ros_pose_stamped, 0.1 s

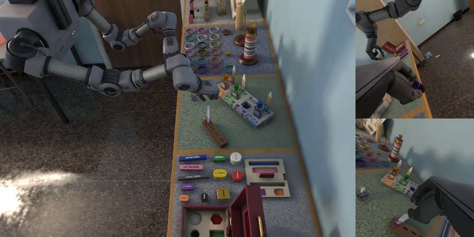R 709 -83 184, -2 9 -100, 78 62 4, 16, tips 16 32 124, 22 62 125, 5 63 125, -11 40 66, -27 38 59. L 463 202 117, 4 -13 -99, -22 97 -14, 12, tips 16 -32 124, 22 -62 126, 5 -56 125, -11 -53 122, -30 -54 110. Base. Camera 861 -925 1083, -22 61 -77, 97 21 -11
right_pose: {position: {x: 0.7094, y: -0.0829, z: 0.1841}, orientation: {x: -0.434, y: -0.900, z: -0.036, w: 0.027}}
right_gripper: {position: 0.0157}
right_thumb: {thumb_x: 0.0156, thumb_y: 0.0316, thumb_z: 0.1236}
right_index: {index_x: 0.0218, index_y: 0.0619, index_z: 0.1250}
right_middle: {middle_x: 0.0050, middle_y: 0.0625, middle_z: 0.1247}
right_ring: {ring_x: -0.0113, ring_y: 0.0401, ring_z: 0.0659}
right_little: {little_x: -0.0271, little_y: 0.0381, little_z: 0.0589}
left_pose: {position: {x: 0.4635, y: 0.2025, z: 0.1166}, orientation: {x: -0.113, y: 0.991, z: -0.067, w: 0.011}}
left_gripper: {position: 0.0123}
left_thumb: {thumb_x: 0.0157, thumb_y: -0.0320, thumb_z: 0.1245}
left_index: {index_x: 0.0218, index_y: -0.0624, index_z: 0.1263}
left_middle: {middle_x: 0.0050, middle_y: -0.0562, middle_z: 0.1250}
left_ring: {ring_x: -0.0113, ring_y: -0.0529, ring_z: 0.1218}
left_little: {little_x: -0.0295, little_y: -0.0541, little_z: 0.1096}
base: {forward: 0.0000, left: 0.0000, turn_left: 0.000}

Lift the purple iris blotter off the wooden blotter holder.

right_pose: {position: {x: 0.7151, y: -0.0899, z: 0.1757}, orientation: {x: -0.421, y: -0.907, z: -0.014, w: -0.003}}
right_gripper: {position: 0.0052}
right_thumb: {thumb_x: 0.0151, thumb_y: 0.0358, thumb_z: 0.1230}
right_index: {index_x: 0.0218, index_y: 0.0598, index_z: 0.1249}
right_middle: {middle_x: 0.0050, middle_y: 0.0604, middle_z: 0.1245}
right_ring: {ring_x: -0.0113, ring_y: 0.0401, ring_z: 0.0644}
right_little: {little_x: -0.0270, little_y: 0.0382, little_z: 0.0588}
left_pose: {position: {x: 0.4635, y: 0.2024, z: 0.1165}, orientation: {x: -0.113, y: 0.991, z: -0.068, w: 0.010}}
left_gripper: {position: 0.0001}
left_thumb: {thumb_x: 0.0182, thumb_y: -0.0470, thumb_z: 0.1201}
left_index: {index_x: 0.0208, index_y: -0.0457, index_z: 0.1204}
left_middle: {middle_x: 0.0050, middle_y: -0.0552, middle_z: 0.1246}
left_ring: {ring_x: -0.0115, ring_y: -0.0529, ring_z: 0.1218}
left_little: {little_x: -0.0299, little_y: -0.0540, little_z: 0.1096}
